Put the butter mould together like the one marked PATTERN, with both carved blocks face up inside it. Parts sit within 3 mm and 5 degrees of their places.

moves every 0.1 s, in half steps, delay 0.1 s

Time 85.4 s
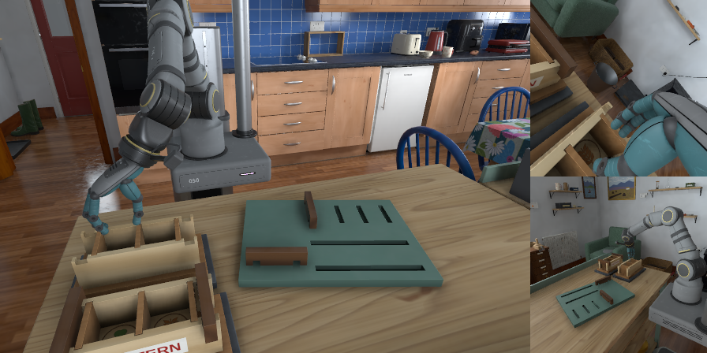C527 R442579364501600499411500455038t512514605i518564605m503565605e449501448

R626512510500430500500
R626514510500428500500
R623518512500428500500
R625518512502428501500e507498504
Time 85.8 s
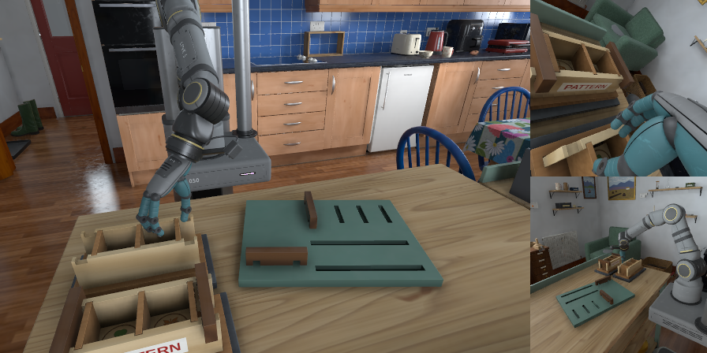C527 R463581366500600499436500423038t512514605i518564605m503565605e453498453

R623520512502428501500e505502495
R624522510502430501500e505506489
R624524510500432500500e509510482
R626528510500438500500
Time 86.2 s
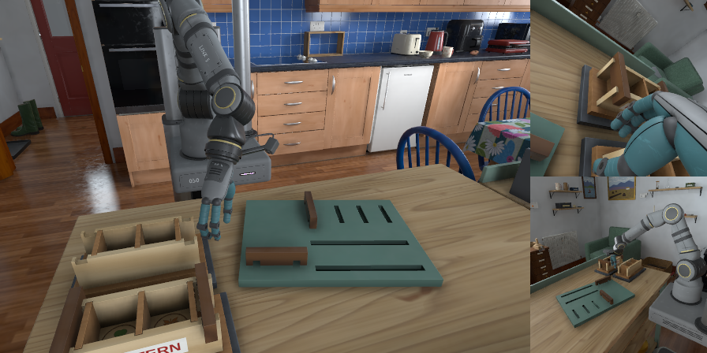C527 R486585368499600500477500403038t512514605i518564605m503565605e455498452

R617536510501454498500
R601542508501470498500
R569546506
R541542502
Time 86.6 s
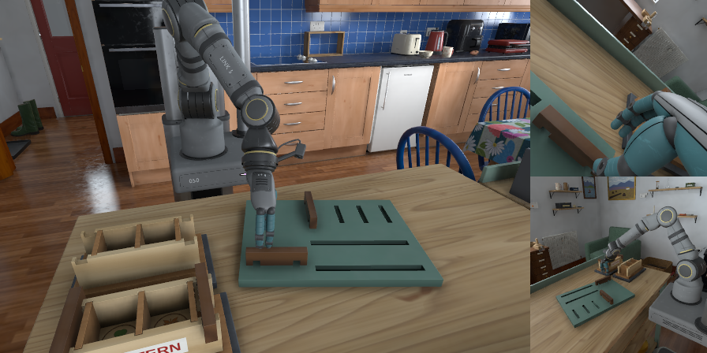C527 R504591369499600501499501400038t512514605i518564605m503565605e459502446

R516530502
hold
hold
hold
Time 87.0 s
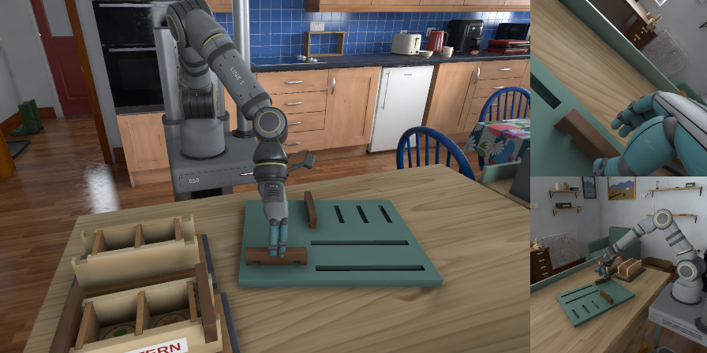C527 R507595370500600500499500400038t512514605i518564605m503565605e461504444

hold
hold
hold
R496498499
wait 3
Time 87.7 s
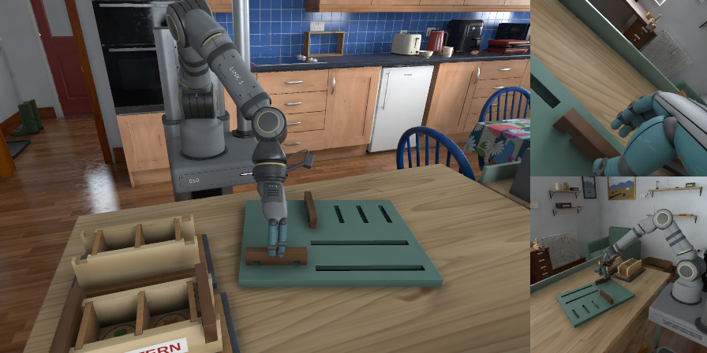C527 R506595370500600500499500400038t512514605i518564605m503565605e461504444

hold
R501508498t500507500i500494500m500494500
R500518500t500512500i500489500m500488500
R500526500t500513500i500488500m500487500
R498524499t500503500i500497500m500498500
R498516499t501506499i499496499m501498499
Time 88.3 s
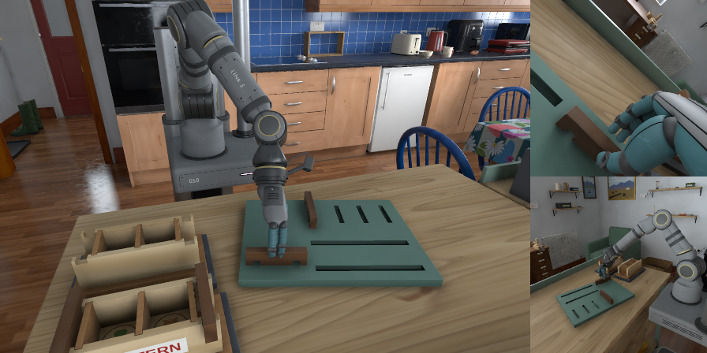C527 R506598370500600500499500400016t512525605i518554606m503554606e462505443

Rt500502500i500496500m500496500
R500502500t500504500i500495500
Rt500501500i500499500m500500499
Rt501507498i500497499m500500499
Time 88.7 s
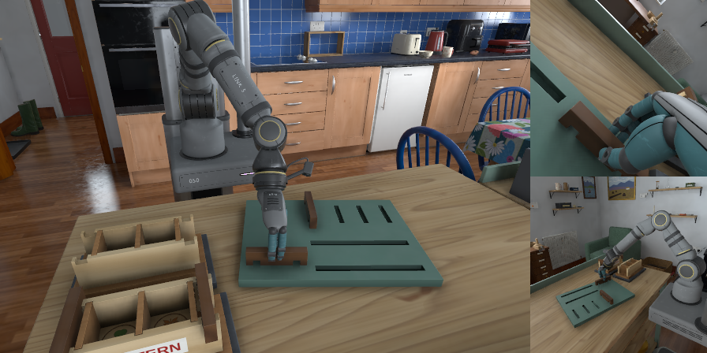C527 R506599370500600500499500400013t513526605i518552606m503552606e462505443

Rt501513495i499494497m501499498
Rt501515495i499492497m500496499
R498496499t501513496
R494478500500502500500i500490497m500494498
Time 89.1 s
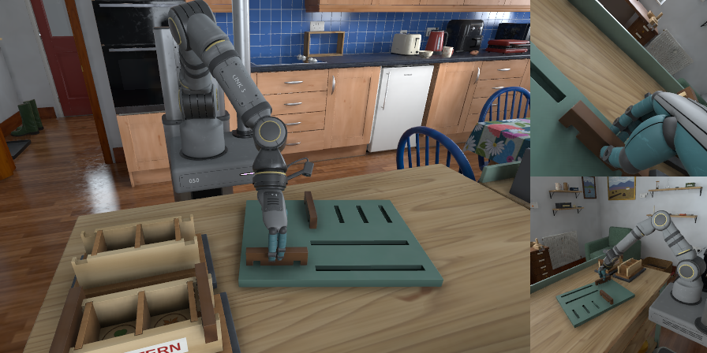C527 R506599370500600500499500400011t513528604i517552605m503553605e462505443

R485456500500508500500t502513496
R467440500504526499500
R448434501511548499500
R435440502516566496500
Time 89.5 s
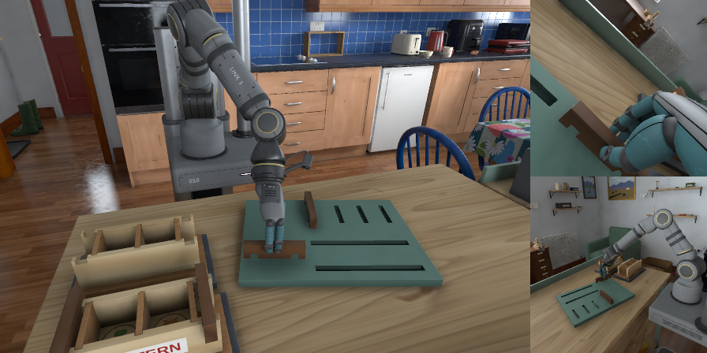C527 R504594370500600501495501400011t513528604i518552605m503552605e461503445

R431448504518576494500
R427456503516580494500e487496503
R423460502517582492500
R421464502515582491500
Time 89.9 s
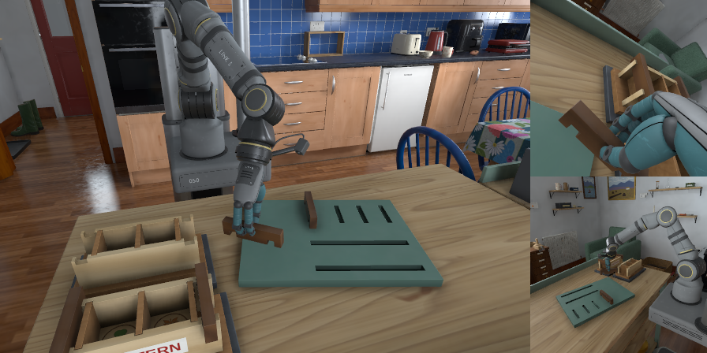C527 R493585370505599509456510411011t513528604i518551605m503552605e459501448

R420466504513582489500
R420468506512580487500
R417470507510578486500
R409476507507566487500
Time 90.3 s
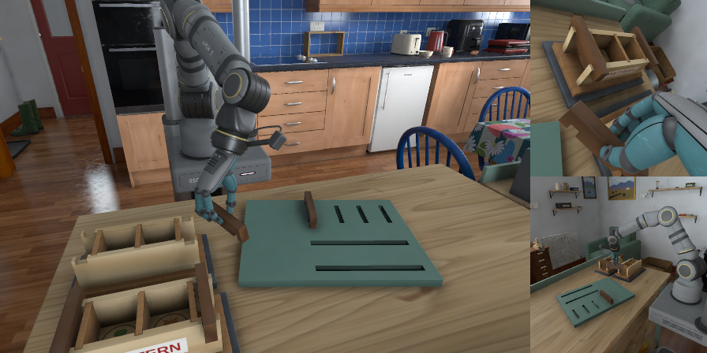C527 R481579371516598512421520442011t513528604i518551605m503552605e456501448

R407484507506550491500
R422502504503530495500
R450518503
R475520502
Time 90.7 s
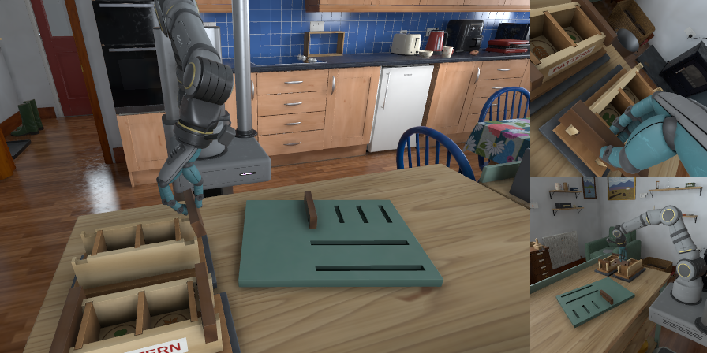C527 R465576372527596508408528472011t513528604i518551605m503552605e452500449

hold
R498504499
hold
hold
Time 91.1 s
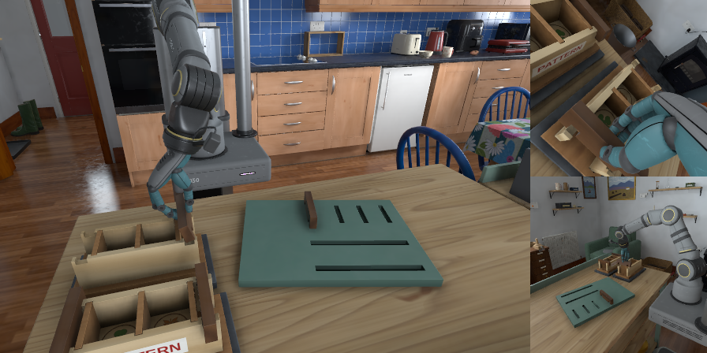C527 R463579373527596508408528473011t513528604i518551605m503552605e452500449

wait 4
R500502500
R499506502498500501500
R501510504497498503500
R501512504497498505500
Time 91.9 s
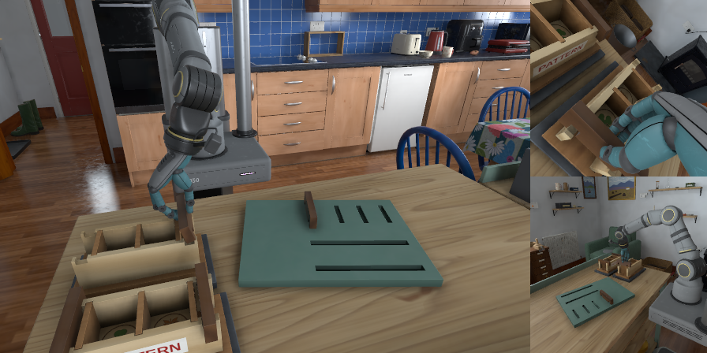C527 R463579373526596507408527473011t513528604i518551605m503552605e452500449

R499514502
R498514499
R498514499
R500514500
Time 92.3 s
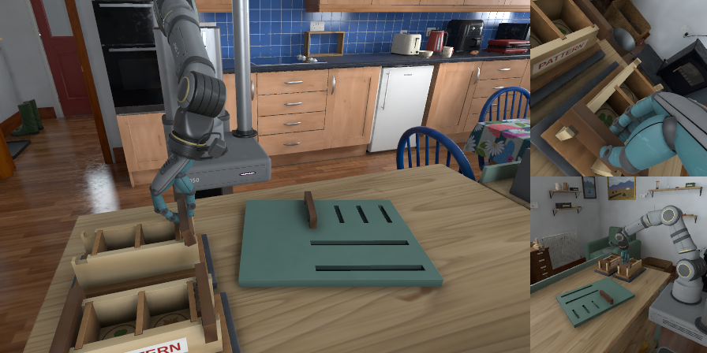C527 R463582373524597506407525472011t513528604i518551605m503552605e453500449

R500514500
R500514500
R498510499
R498506499499500504500
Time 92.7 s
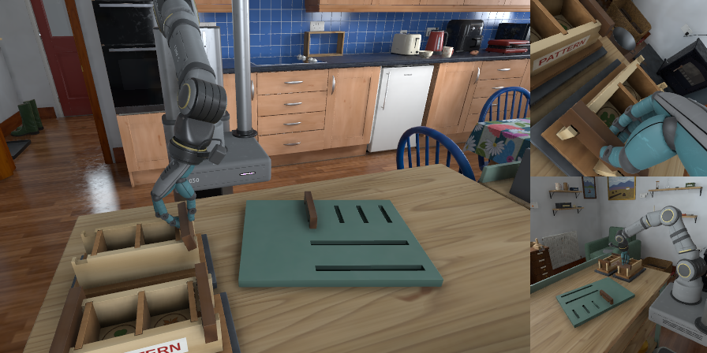C527 R464584373524597507407525472011t513528604i518551605m503552605e453500448

R500504500495500511500
R502504501492500521500m500496499
R504504501490500529500
R508506502491500535500e524510488
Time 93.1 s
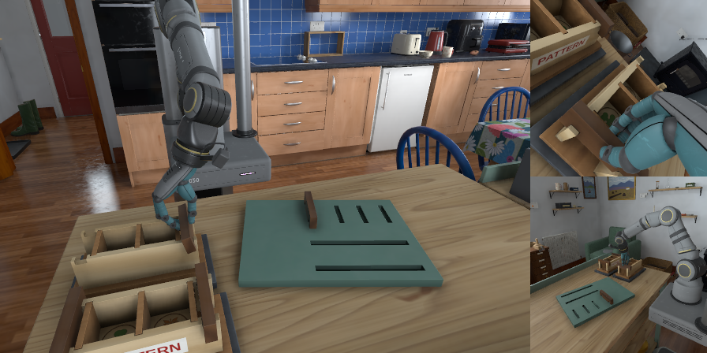C527 R463585373519598504406520471011t513528604i518551605m503552605e454500448

R508508502491500533500
R508508502493500527500
R506506500494500515500
hold
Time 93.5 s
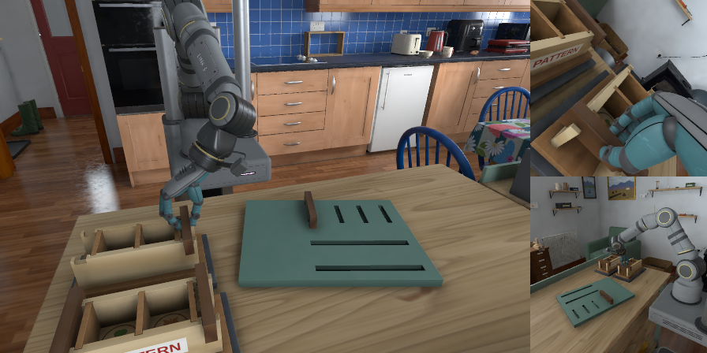C527 R464586373501600499404501471011t513528604i518551605m503552605e458502446

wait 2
Rt500511496i499492497m501497499
R500502500t500504499i500497499m500499500
Rt500499500i500501500m500501500
Rt500499500i500501500
R498500499t500498500i500502500m500502500
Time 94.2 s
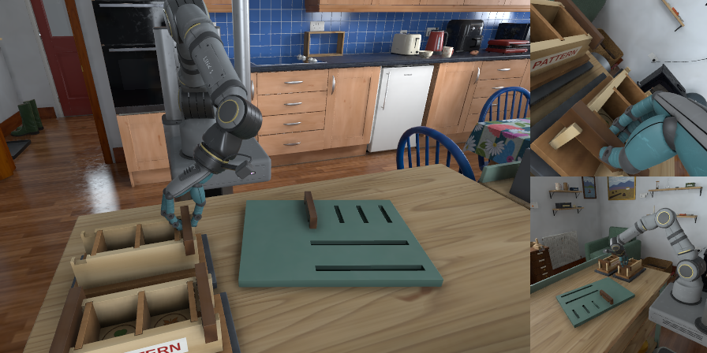C527 R464586373498600498404497471013t513527604i518552605m503552605e459502446

R498496499t500498500i500503500m500503500
R500476500t500495500i500506500m500506500
R507456504t500490500i500513500m500513500
R536444520500504500500t500490500i500512500m500510500
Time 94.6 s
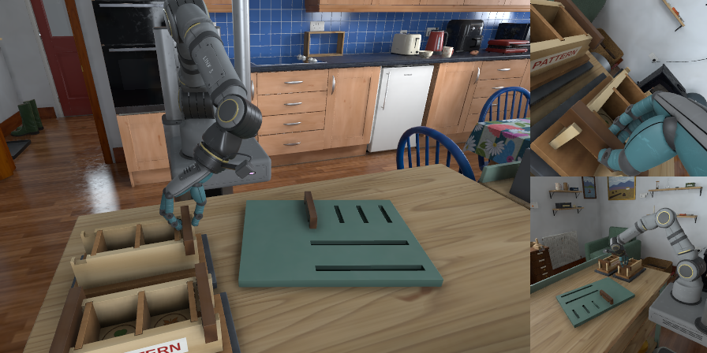C527 R464585373498600498404497471018t513524604i518555605m503555605e459502446

R568450541502506501500i500507500
R604470560502512499500i500501500
R623492574502516499500
R636512579502522499500
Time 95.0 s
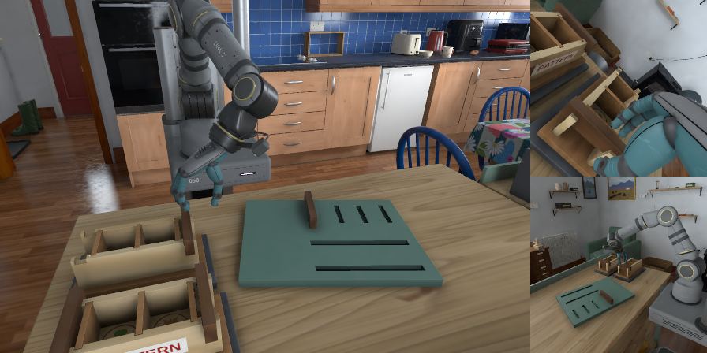C527 R476577380498600498403498475038t513514604i518565605m503565605e463500450

R638522582502524499500
R638530582502524499500e557534474
R636532581501522498500e560540475
R634538581501522498500
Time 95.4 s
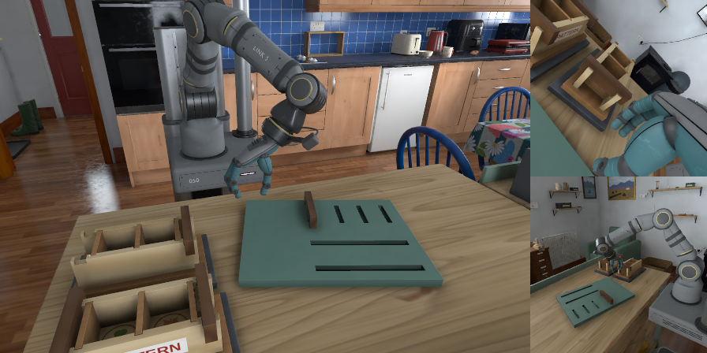C527 R497580392499600499401498486038t513514604i518565605m503565605e470503448

R630542578501520496500
R616548570503516497500
R596550558502512499500
R564552540
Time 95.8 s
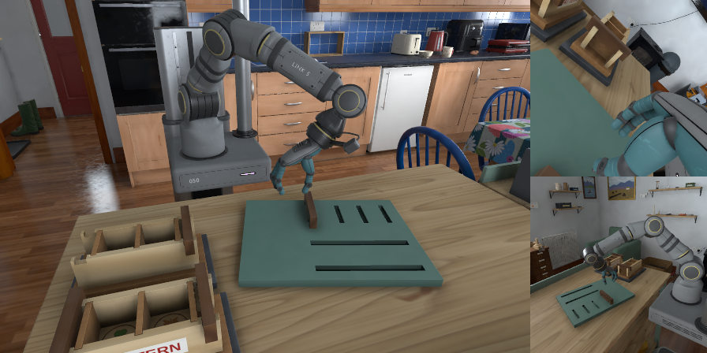C527 R521588407500600500400500499038t513514604i518565605m503565605e484514444

R536546522
R514532508
hold
hold
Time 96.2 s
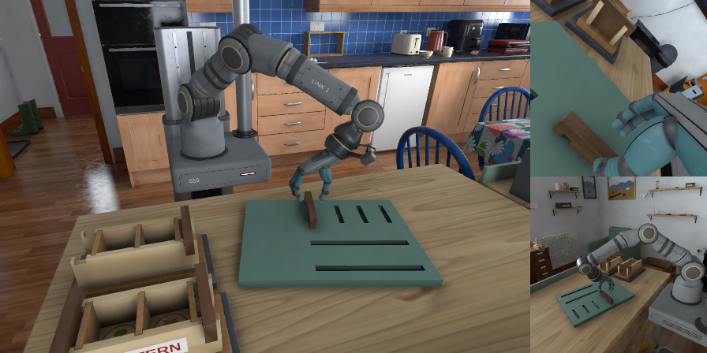C527 R528595411499600500400499501038t513514604i518565605m503565605e489518443

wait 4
R496498499
hold
hold
hold
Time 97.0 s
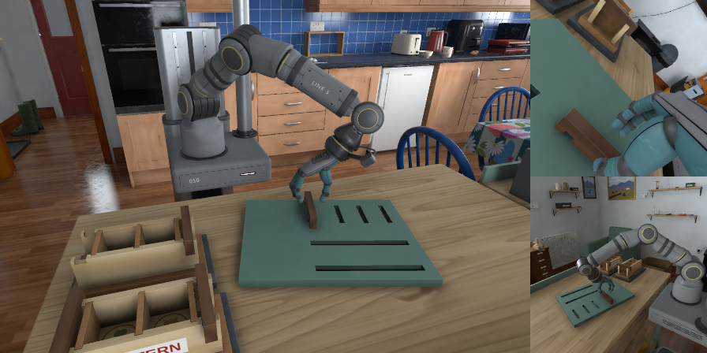C527 R528595411500600500400500501038t513514604i518565605m503565605e489518444

R498508499t500503500i500498500m500498500
R498516499t500509500i500492500m500492500
R498524499t500512500i500488500m500489500
R500524500t500511500i500488500m500489500
